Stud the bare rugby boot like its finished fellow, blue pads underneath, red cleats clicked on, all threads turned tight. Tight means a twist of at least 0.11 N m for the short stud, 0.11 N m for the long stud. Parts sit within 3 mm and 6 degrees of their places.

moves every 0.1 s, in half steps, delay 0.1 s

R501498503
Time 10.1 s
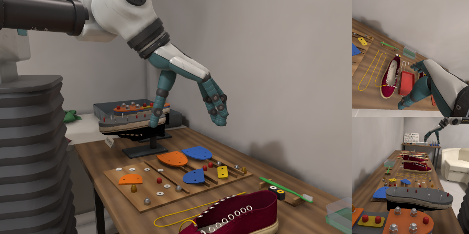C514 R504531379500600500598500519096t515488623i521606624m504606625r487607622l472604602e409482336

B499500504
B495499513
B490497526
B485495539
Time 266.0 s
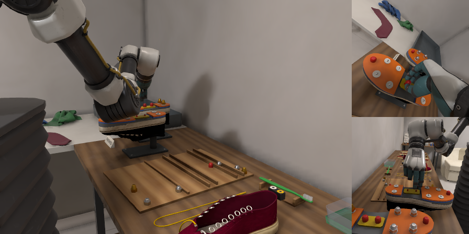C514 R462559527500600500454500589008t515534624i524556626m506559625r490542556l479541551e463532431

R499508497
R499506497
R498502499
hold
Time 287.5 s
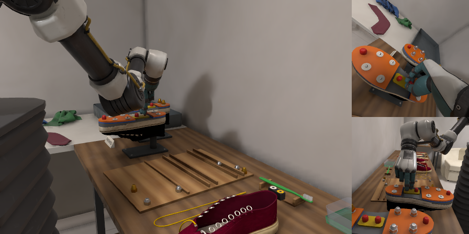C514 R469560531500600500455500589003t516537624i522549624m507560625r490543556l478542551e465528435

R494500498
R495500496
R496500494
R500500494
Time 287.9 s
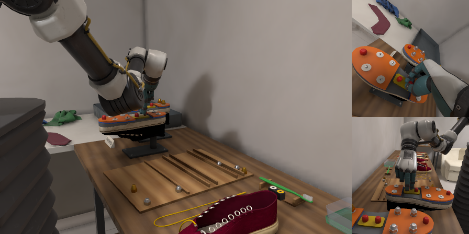C514 R469560531500600500455500589003t516537624i522549624m507560625r490543556l478542551e465529434

hold
R503494497t499506498i501501500m499493497
R503494499t499503499i501502501m499495498
R502494501r500499501l501499501
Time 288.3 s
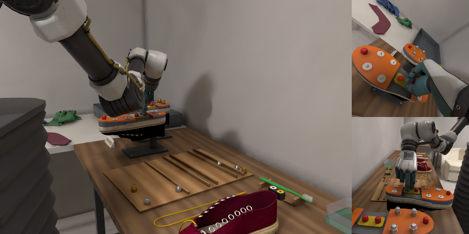C514 R469561531500600500454500589003t516537624i523549624m506561625r490543556l478542551e466529434

R499496502r500499502l501499502
R497496501
R496496501t498504499r500500502
R494496498
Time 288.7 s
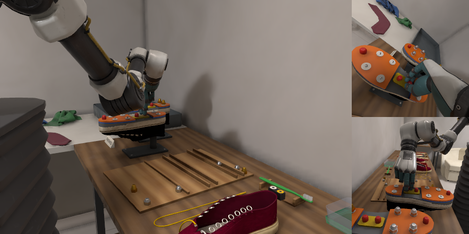C514 R469561531500600500455500589005t516535624i523551625m506560625r490542558l478541553e465528435

hold
R498498495
hold
hold
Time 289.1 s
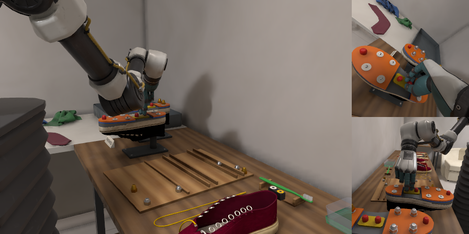C514 R469561531500600500455500589005t515535625i523551625m506560625r490542559l478541553e465529434

hold
Rt499503499m500498499
Rt500501500m500499500
Rt500498500i500502500m500502500
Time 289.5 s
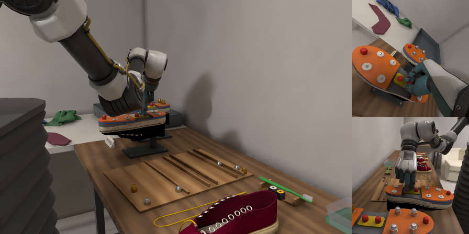C514 R469561531500600500454500589006t516535625i523551625m506560625r490542559l478541553e465529434

Rt500496500i500505500m500504500
Rt500493499i500512500m500507499r500499501l500499501
R498494499t499495500m500505500r500500502l500500502
Ri500508501m501500500r500501503l500500503
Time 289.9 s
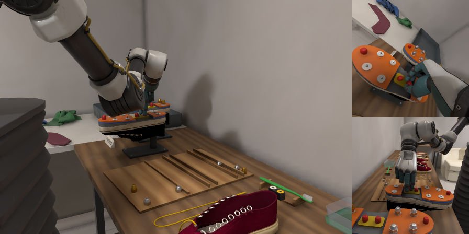C514 R469561531500600500455500589017t516530624i523558625m506566625r490542560l478540554e465529434

Rr500501503l500500503
R501494498t500501500m500498500r500500502
R506486502r500500502l500500502
R507478505r500499501
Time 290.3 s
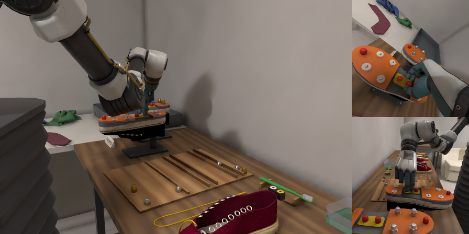C514 R469561531500600500455500589021t515529625i523564626m506565625r490542563l478540557e466528435

R502476505r500499501
R497480509r500499501l501499501
R491486518
R490492522r500499501
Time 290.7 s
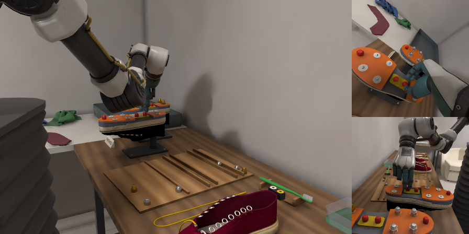C514 R470557533500600500455500589020t515529625i523564626m506565625r490541564l478540559e465525438

R492494516r500499501l501499501
R495498507
R498502499r500500501
R499508497r500500501
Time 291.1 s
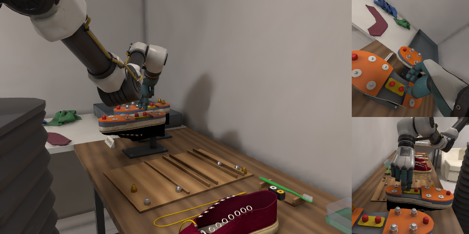C514 R469557536500600500455500589020t515529625i523564626m506565625r490540565l479539560e463523440

R499514497
R497518497
R497530497
R497536497
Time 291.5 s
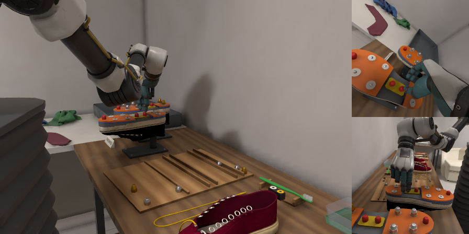C514 R469558536500600501455500589020t515529624i523564626m506565625r490540566l479539560e463523440

R497538497
hold
Rt501499501
R496530499t501498501
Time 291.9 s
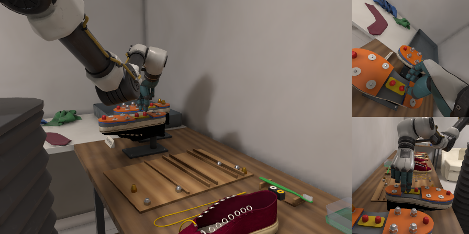C514 R469558536501600501455500589019t515530624i523564626m506565625r490540566l479539560e463523441

R494516498
R495504496
R497492497
R499486491
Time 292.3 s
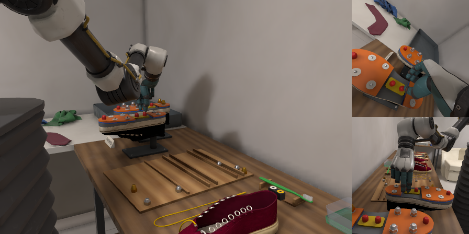C514 R469558536501600499455501589020t515530624i523564626m506565625r490540566l479539560e463523441

R501486479
R505494470
R506506472t500501500
R502514482
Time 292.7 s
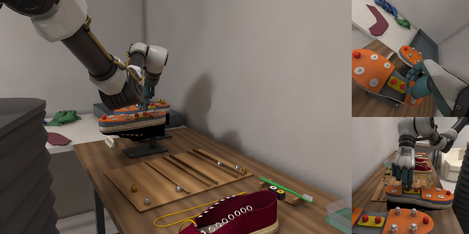C514 R470557533500600500455500589021t515529625i523564626m506565625r490540566l479539560e466527436

R500518494
R498516499
R496510499
R497504497
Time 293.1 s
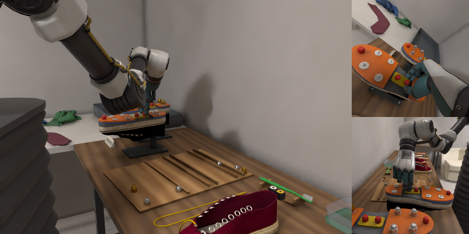C514 R470561532500600500454500589020t516529625i523564626m506565625r490540566l479539560e466528435

hold
hold
Rt499505500i500494500m500495500
hold
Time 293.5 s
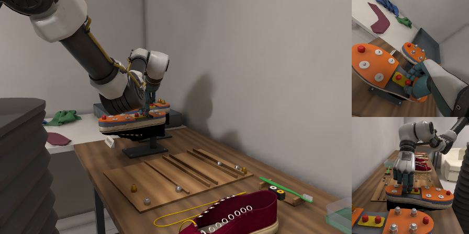C514 R470562532500600500455500589018t515530625i523563626m506564625r490540566l479539560e466528435

Rt500505500i500494500m500495500
Rt500501500i500494500m500495500
Ri500499500m500495500
Ri500499499m500495500
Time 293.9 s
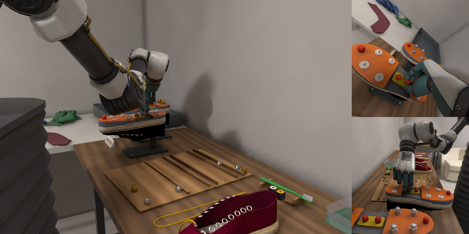C514 R470562532500600500455500589011t515532625i524558627m506558626r490540566l479539560e466528435

Rt501503499i500498499m500499500
Rt501511497i499492498m500497498r500500499l500501499
Rt502519494i498489497m500494496r500500497l500500497
Rt502522493i498488496m500491495l501500497
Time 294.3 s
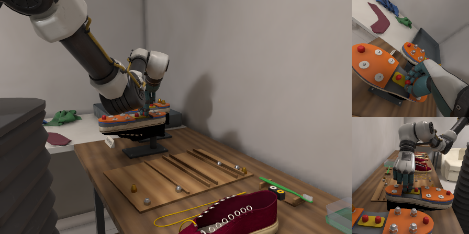C514 R470562532500600500455500589009t515533625i524556626m506556626r490540566l479539559e466528435

Rt502520493r500500497l501500497
Rr500500497l501501497
Rt502520493i497489496
Rr500500497l500500498
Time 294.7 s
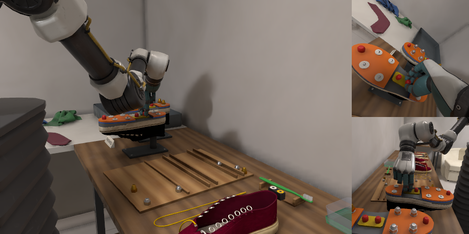C514 R470562532500600500455500589006t515534624i525555626m507556625r490540561l479540555e466528435

Rr500500497l500500498
R499494497t502521492m499491495l500500498
R499492497i497488495r500501497l500501498
R499490497
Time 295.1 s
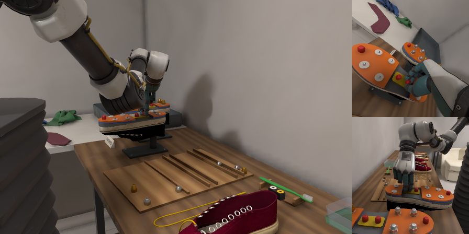C514 R470562532500600500455500589006t515535624i525555626m507556625r490540559l479540553e466528435

Rt503522492l500501499
hold
Rm499490496r499501499l500501499
hold
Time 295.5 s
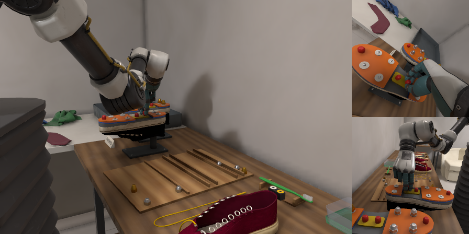C514 R470561532500600500455500589006t515535624i525555626m507556625r490541557l478541551e466528435

hold
R498498499r500502499
R499500497
R497500497
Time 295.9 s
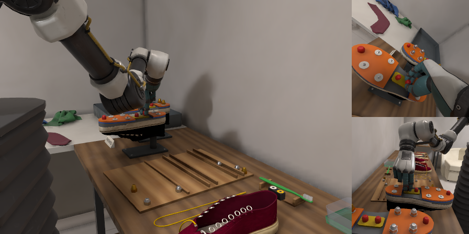C514 R470561532500600500455500589006t515535624i525555626m507556625r490543556l478542551e466528435

hold
hold
hold
Rt502511497i498494498m499495498
Rt501500500i500499500m500499500
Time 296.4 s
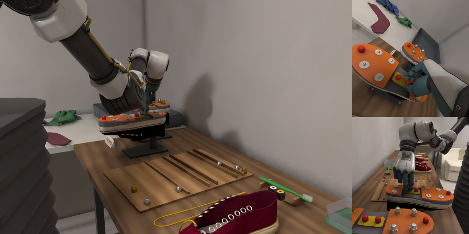C514 R470562532500600500455500589006t515534625i525555626m507556625r490543556l478542551e466528435

Rt500498500i500502500m500502500
Rt499496500i500504500m500504500
Rt500494499i501510499m500508499r500499502l500499501
Ri499509499m500508499r500496504l501497503
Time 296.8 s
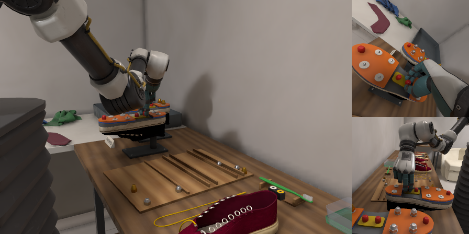C514 R470562532500600500455500589015t515530625i525560626m507560625r490543556l478541551e466528435

Rt500499500i499505500m500505500r500499505l501498505
Ri498501500m500501500r500499503
R498490499i499499500r500500506l500500502
R498480499l500501503
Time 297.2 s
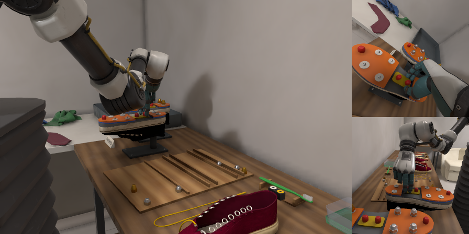C514 R470561532500600500455500589022t515529625i524565625m507565625r490541561l479539556e466528435

R498472499r500499504
R497472503r500500502l500500503
R494478511
R491486520
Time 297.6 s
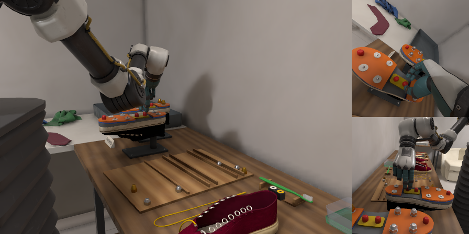C514 R470557533500600500455500589021t515529625i524565625m507565625r490540566l478539559e465526437

R491494520l501500501
R493496514
R496500505
R498502499
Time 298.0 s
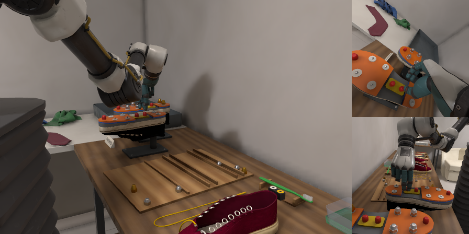C514 R469557536500600500455500589021t515529625i524565625m507565625r490540566l479539560e463524440

R499508497
R499514497
R499520497
R497534497
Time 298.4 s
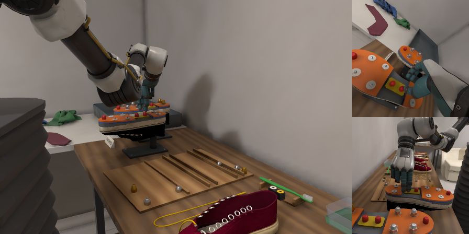C514 R469558536500600500455500589021t515529625i524565625m507565625r490540566l479539560e463524440

R497540497
R497542497t500501500
hold
R496542501
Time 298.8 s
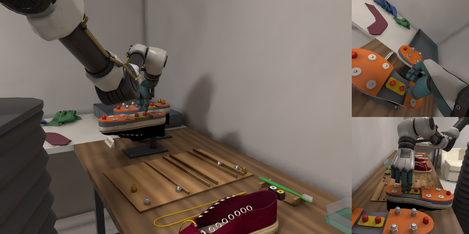C514 R469558536501600501455500589020t515529624i524565625m507565625r490540566l479539560e463523441

hold
R492540497
hold
R495540492t499502501
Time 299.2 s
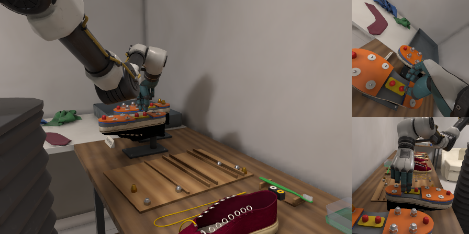C514 R469558537501600500455501589022t515528624i524565625m507565625r490540566l479539560e462523441

R498540493
R499540496
R500542500
R497542501
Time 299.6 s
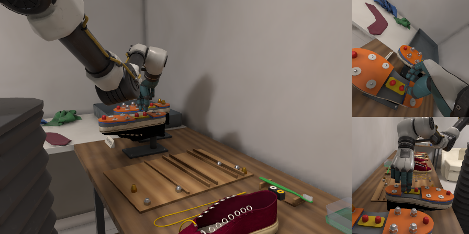C514 R469558536501600500455500589020t516530624i524565625m507565625r490540566l479539560e463522441

hold
R494542498t497501500
R493532495
R493516495t496502500
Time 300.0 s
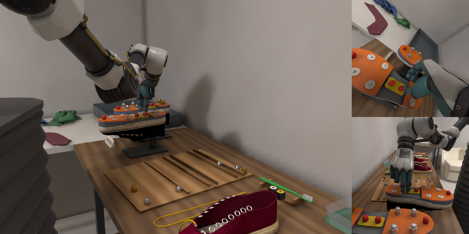C514 R469558537501600500455501589021t516529624i524565625m507565625r490540566l479539560e462522442

R495502496
R497490497
R500486489
R502486477
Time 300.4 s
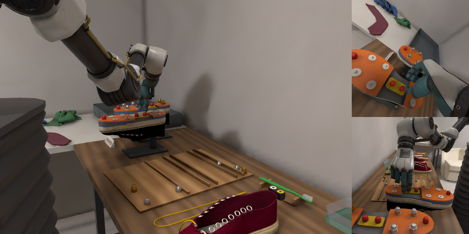C514 R469558536500600499455501589020t513530625i524565625m507565625r490540566l479539560e463523441

R505494470t501499500
R505504474t502499500
R502514484
R500520494
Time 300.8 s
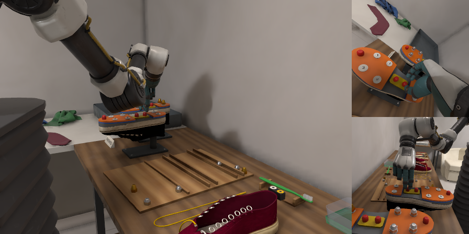C514 R470559531500600500455500589020t515530625i524565625m507565625r490540566l479539560e466527435

R498516499
R498510499
R497504497
hold
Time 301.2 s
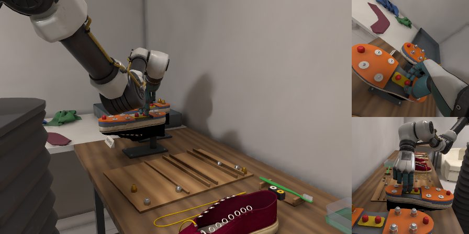C514 R470562532500600500454500589020t515530625i524565625m507565625r490540566l479539560e466528435

hold
hold
Rt500506500i500495500m500496500
hold
Ri500495500m500496501
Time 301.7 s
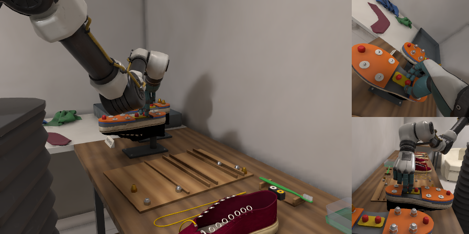C514 R470562531500600500455500589018t515530625i524564625m507564625r490540566l479539560e466528435

Rt500500499i500495500m500496500
Rt500500499i500495500m500495500
R498498499i500495500m500494500
Rt500504499i499498499m499499499
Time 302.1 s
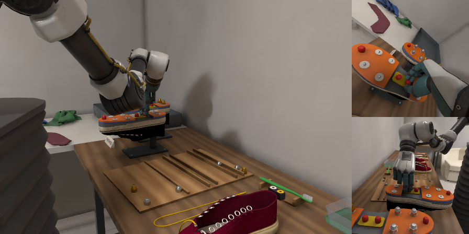C514 R470562532500600500455500589011t515532624i524557626m507558625r490540566l479539560e466528435

Rt501513497i499496498m499497498r500500498l500500498
Rt502522493i498493497m499494496r500500497
Rt503523492i498491496m500492496l501500497
Ri498489496m500491496r500500497
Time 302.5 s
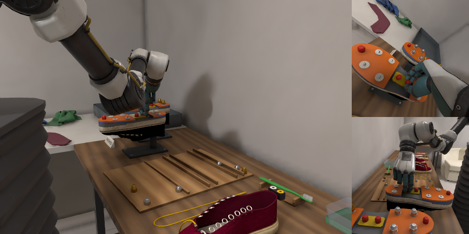C514 R470562531500600500455500589008t515535624i524557625m506557625r490540564l479539558e466528435

Rt502521492r500500497l501500498
Rm499491496l500500498
Rr500500497l500500498
R498494499
R498492499r500501497l500501498
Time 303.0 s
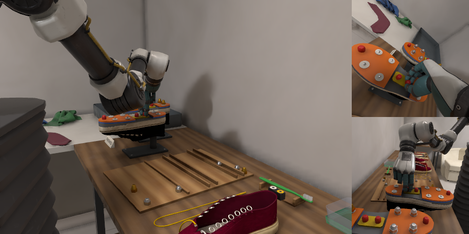C514 R470562531500600500455500589007t515535624i525556625m506557625r490540560l479540555e466528435

R498490499
hold
R498488499r500501498l500501498
hold
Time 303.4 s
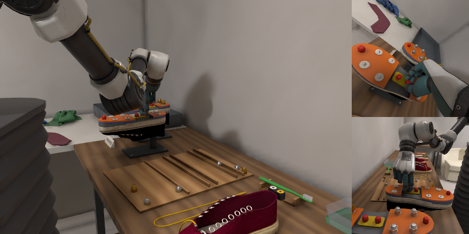C514 R470562531500600499455501589007t515535624i525556625m506557625r490541558l479541553e466528435

hold
Rt501516494i498492497m500494497
R498490499t500506498i499497499m500498499
Rt500499500i500501500m500501500r500500501l500500501
Rt500497500i500503500m500503500
Rt500496500i500505500m500505500
